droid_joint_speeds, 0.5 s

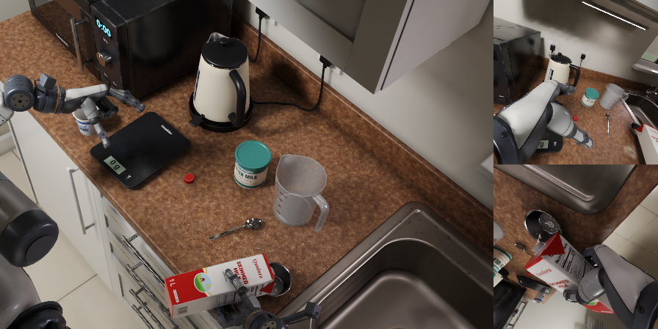R joints 15 42 -9 90 89 -83 112, 442 -165 83, 22 97 -9, -6 -8 -100, 61, tips 15 11 124, 21 86 125, 4 87 125, -13 88 122, -27 88 110. L joints 0 51 17 121 74 -57 50, 460 223 240, 28 -77 -57, -95 -29 -9, 96, tips 15 12 123, 23 -106 124, 6 -106 125, -10 -40 66, -21 -39 59. Torso joints 678. Camera 4 -556 1248, 46 41 -79, 74 -67 8

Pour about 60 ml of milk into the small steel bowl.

[0.03, 0.00, 0.00, -0.03, 0.03, -0.04, 0.03, 0.52, 0.000, 0.000, 0.000, 0.000, 0.000, 0.000, 0.000, 0.000, 0.000, 0.000, 0.000, 0.000, 0.000, 0.000, 0.000, 0.00, 0.00, 0.00, 0.00, 0.00, 0.00, 0.00, 0.00, 0.000, 0.000, 0.000, 0.000, 0.000, 0.000, 0.000, 0.000, 0.000, 0.000, 0.000, 0.000, 0.000, 0.000, 0.000, 0.000]
